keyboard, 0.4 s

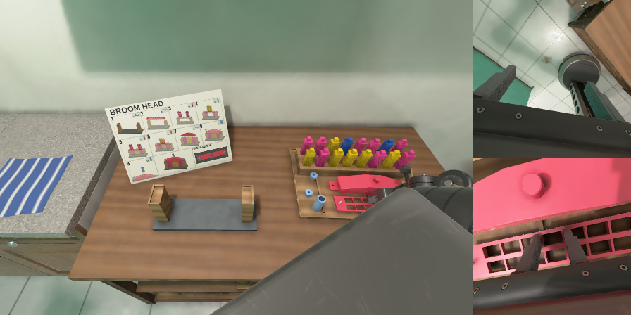R 513 725 406, -3 93 38, 100 4 -2, 37. L -594 330 7, 0 100 0, 87 0 50, 110. Base. Head -30 50. Camera 758, 0 77 64, 100 0 0

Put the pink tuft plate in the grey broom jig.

R> r31 x10
